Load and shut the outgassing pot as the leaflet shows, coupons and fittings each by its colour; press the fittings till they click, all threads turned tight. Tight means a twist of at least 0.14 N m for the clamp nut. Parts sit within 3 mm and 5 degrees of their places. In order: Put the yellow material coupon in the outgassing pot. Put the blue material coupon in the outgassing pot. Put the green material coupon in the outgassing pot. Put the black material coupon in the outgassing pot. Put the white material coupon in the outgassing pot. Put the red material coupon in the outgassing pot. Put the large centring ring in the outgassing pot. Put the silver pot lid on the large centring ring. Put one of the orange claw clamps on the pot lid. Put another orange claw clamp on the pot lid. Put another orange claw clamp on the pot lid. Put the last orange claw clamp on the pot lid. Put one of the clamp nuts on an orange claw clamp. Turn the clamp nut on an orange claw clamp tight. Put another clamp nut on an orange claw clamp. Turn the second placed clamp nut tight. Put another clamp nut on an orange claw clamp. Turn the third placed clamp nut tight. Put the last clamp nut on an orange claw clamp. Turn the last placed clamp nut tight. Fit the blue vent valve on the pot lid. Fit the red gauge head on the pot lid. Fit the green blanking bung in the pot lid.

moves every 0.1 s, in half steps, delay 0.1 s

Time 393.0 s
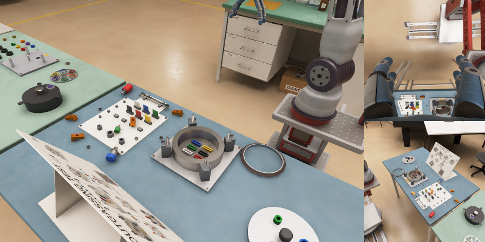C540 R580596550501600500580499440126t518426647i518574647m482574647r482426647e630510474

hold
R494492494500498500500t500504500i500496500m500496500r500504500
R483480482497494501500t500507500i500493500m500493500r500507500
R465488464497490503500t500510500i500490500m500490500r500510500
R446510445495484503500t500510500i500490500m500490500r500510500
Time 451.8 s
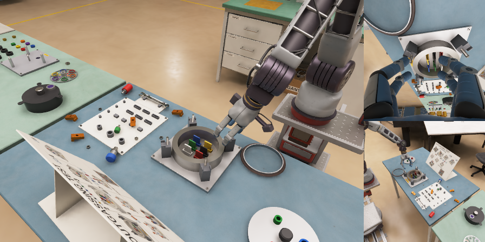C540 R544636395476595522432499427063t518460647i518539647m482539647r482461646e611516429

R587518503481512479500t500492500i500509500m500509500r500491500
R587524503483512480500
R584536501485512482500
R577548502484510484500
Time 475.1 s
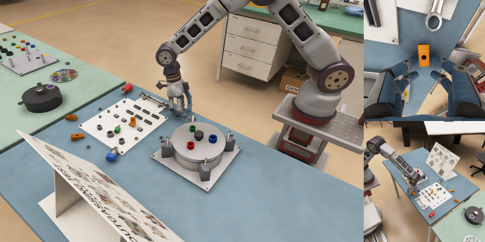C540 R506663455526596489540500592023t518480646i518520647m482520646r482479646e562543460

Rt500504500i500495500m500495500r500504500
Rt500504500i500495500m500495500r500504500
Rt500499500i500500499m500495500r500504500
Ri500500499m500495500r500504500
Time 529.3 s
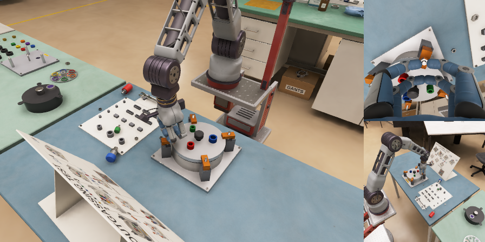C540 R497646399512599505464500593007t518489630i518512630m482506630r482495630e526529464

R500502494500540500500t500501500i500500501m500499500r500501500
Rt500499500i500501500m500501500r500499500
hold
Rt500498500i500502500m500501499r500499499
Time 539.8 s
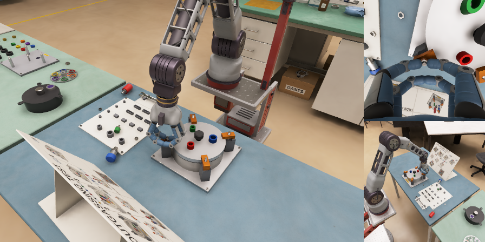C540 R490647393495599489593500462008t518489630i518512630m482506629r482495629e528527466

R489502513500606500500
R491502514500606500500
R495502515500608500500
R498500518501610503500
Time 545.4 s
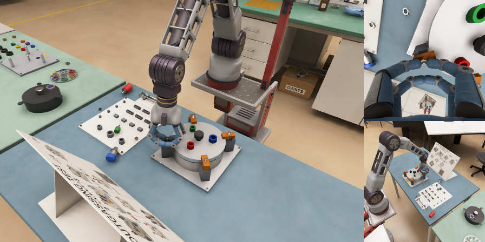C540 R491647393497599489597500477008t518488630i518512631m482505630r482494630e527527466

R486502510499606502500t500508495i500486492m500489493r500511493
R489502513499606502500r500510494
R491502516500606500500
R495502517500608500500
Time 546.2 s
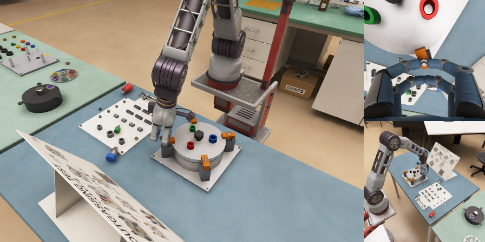C540 R487647399488599504472501404008t518488630i518512631m482505629r482494629e528529464

R512502514500616500500
R515502511500616500500
R517502505500616500500
R518502502500616500500
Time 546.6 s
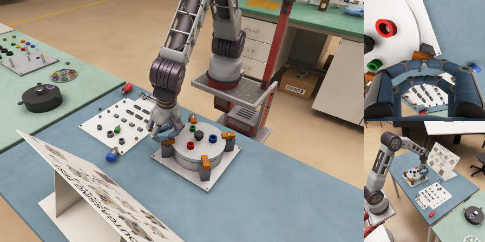C540 R490647402495599513408501460008t518488630i518512631m482505629r482494629e527530463

R520502498500616500500
R518502495500616500500
R516502490500616500500
R512502487500616500500
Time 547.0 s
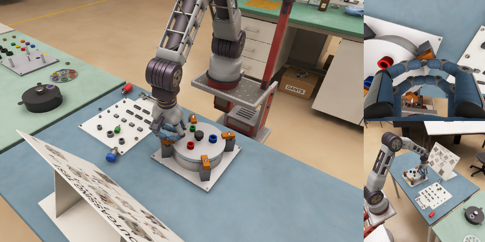C540 R495647402506599512410500544007t518488630i518512631m482505629r482494629e526530463

R511502485500616500500
R508502482500616500500
R504502482501602498500t500505498i500491495m500493496r500507496
R501500490501558498500t500501499i500497499m500498499r500502499
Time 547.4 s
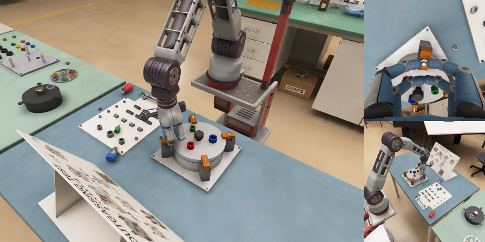C540 R497648399512599504476499597008t518488630i518512631m482505629r482494629e525530464

Rt500499500i500501500m500501500r500499500
hold
Rt500499500i500501500r500499500
Rt500499500i500501500m500501500
Rt500496500i500504500m500503500r500497500
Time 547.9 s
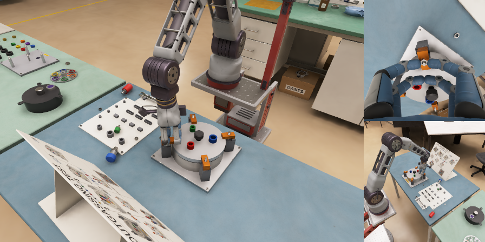C540 R497647397513599501502499600011t518487630i518513631m482507630r482492630e525530464

Rt500494500i500506500m500508500r500492500
Rt500496500m500509500
Rt500499501i500501500r500494501
Rr500497501
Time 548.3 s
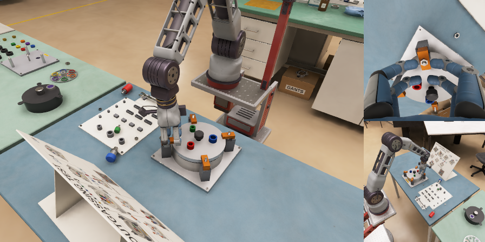C540 R497648397513599501501499600021t518482630i518519631m482514630r482485630e525530464

hold
R499500502500486500500t500501500i500499500
R499498510500444500500
R497498516500404500500
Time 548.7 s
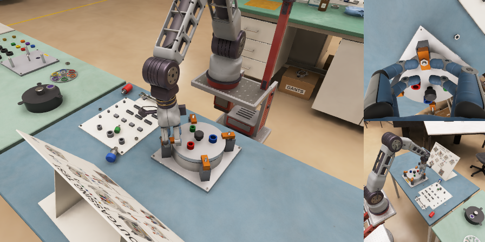C540 R497648398513599502492499600019t518483631i518517631m482516630r482484630e525530464

R493498515498386499500
R489498513498384499500
R486498512500384500500
R484500510500384500500
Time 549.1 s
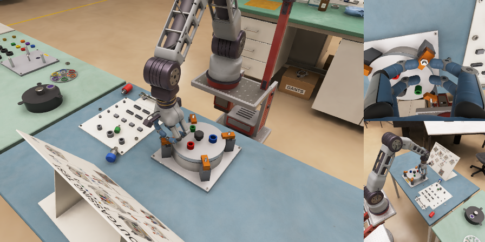C540 R495647401508599511420500560018t518483631i518517631m482517630r482484630e526530463

R484502505500384500500
R482500503500384500500
R482500498500386500500
R483500495500386500500
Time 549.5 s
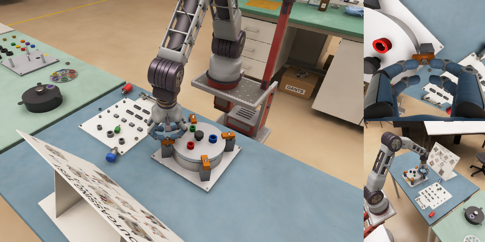C540 R491647402498599513403501477018t518483631i518517631m482517630r482484630e527530462

R485500489500384500500
R488500486500384500500
R490500484500384500500
R495500484500386500500
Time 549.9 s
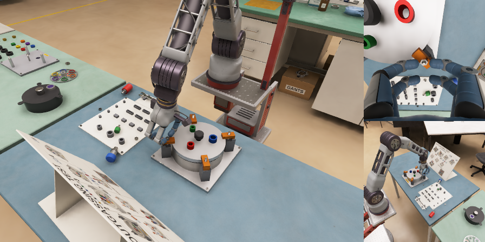C540 R488647400489599507455501411018t518483631i518517631m482517630r482484630e528529463

R497500482500388500500
R501500484500390500500t500502500i500498500m500499501r500502500
R505500485498392499500t500505500i500495500m500496501r500505500
R507500485498394499500t500505500i500495500m500495500
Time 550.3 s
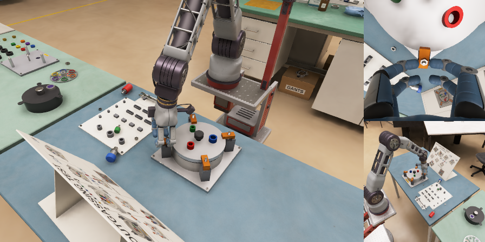C540 R488647396488599497536501407016t518484631i518516631m482516631r482484630e528528465

R511502487500394500500t500504500i500495500m500495500r500505500
R514502490500394500500t500498500i500499500m500495500r500505500
R514502494500394500500m500495500r500505500
R514502496500394500500m500495500r500505500
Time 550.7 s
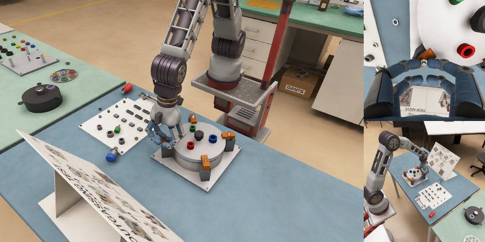C540 R490647393495599489592501461011t518486631i518513631m482510631r482490631e528527466

R515504499500394500500m500495500r500505500
R516502501500396500500t500504498i500494497m500497497r500503497
R514502502500412500500t500507496i500489494m500493494r500507494
R508502502501450498500t500509495i500486492m500489492r500510492
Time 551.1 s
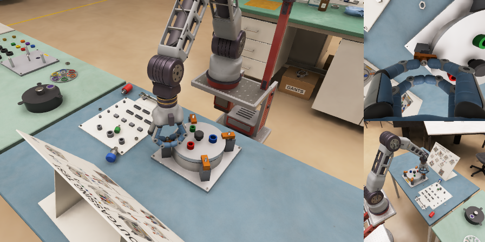C540 R494648393504599489593500536010t518487630i518513631m482507630r482494630e527528466

Rm500490494
Rt500508497i500487493m500490494r500510495
Rr500510495
R496500499500518500500t500511494i500481489m500485490r500515491
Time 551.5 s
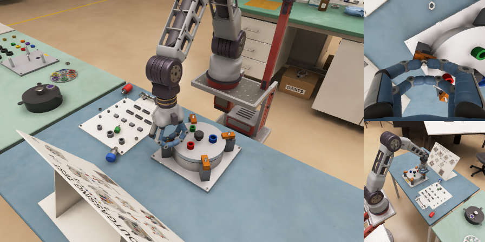C540 R495648393506599490587500549008t518488630i518512630m482506629r482495629e526528465

R490500497500558500500t500517489i500473480m500477482r500523482
R486500498500590500500t500518487i500470477m500475479r500525480
R484502499499602502500t501519486i500470476m500474479r500525479
R482502503499602502500
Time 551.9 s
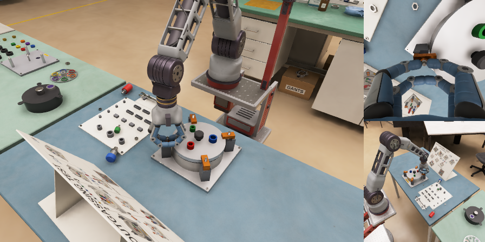C540 R492648392500599488600500503007t518489630i518512631m482506629r482496629e527528466

R486502506500602500500
R486502510500602500500
R488502513500604500500
R491502516500606500500
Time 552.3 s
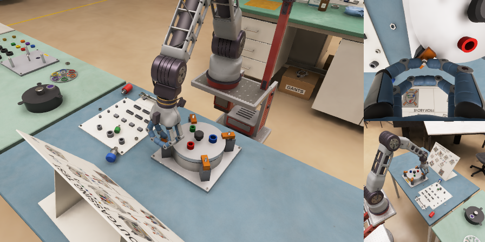C540 R489648394491599491574501432007t520488630i518512631m482506629r482495629e528527466

R495502517500608500500
R496502518502610501500
R500502519502612501500
R505502518500612500500
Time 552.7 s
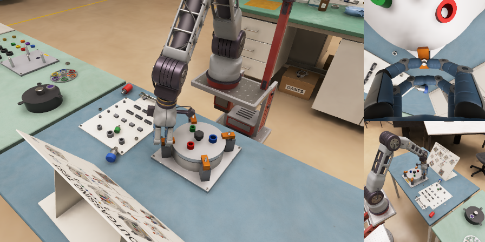C540 R487648397487599501501501400007t520488630i518512631m482506629r482495629e528528464

R509502518500612500500
R512502514500612500500
R515502513500612500500
R516502509500612500500t498520486i501470475
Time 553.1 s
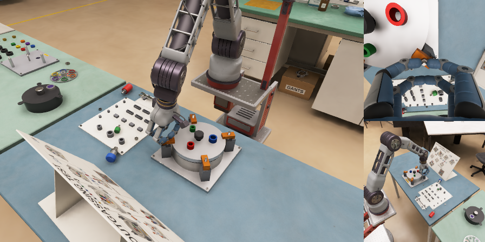C540 R489648401491599510426500433007t520488630i518512631m482506629r482495629e528529463

R517502505503612499500i501470476
R518502502503612499500i501470475
R518502497500612500500i501469475
R518502495500612500500t500519486i501469475
